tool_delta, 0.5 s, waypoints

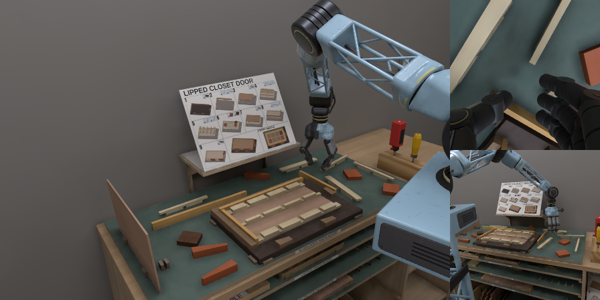R 358 673 1387, 0 100 -3, 91 -1 -41, 35, tips 0 -30 176, 30 29 178, 0 28 178, -30 29 178. Base. Camera 1610, -2 40 92, 100 5 0

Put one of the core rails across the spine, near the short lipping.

R574407508497500571499t500500500i500500500m500500500r500499500 B500500500
